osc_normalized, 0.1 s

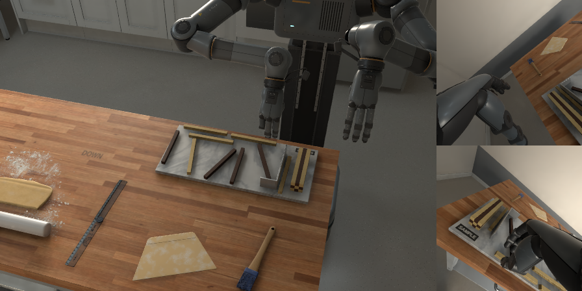R 489 -63 991, -5 1 -100, 100 -1 -5, 19, tips 16 29 124, 25 65 124, 6 64 125, -13 40 67. L 605 155 1171, 0 0 -100, -100 0 0, 96, tips 17 13 122, 29 -106 123, 6 -107 125, -18 -107 121. Base. Camera 1592 79 1979, -69 -20 -69, -27 96 -2

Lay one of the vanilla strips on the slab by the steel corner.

[0.007, -0.004, -0.044, 0.000, 0.000, 0.000, 0.60, 0.000, 0.000, 0.000, 0.000, 0.000, 0.000, 0.000, 0.000, 0.000, 0.000, 0.000, 0.000, 0.000, 0.000, 0.000, 0.000, 0.000, 0.000, -1.00, 0.000, 0.000, 0.000, 0.000, 0.000, 0.000, 0.000, 0.000, 0.000, 0.000, 0.000, 0.000, 0.000, 0.000, 0.000]
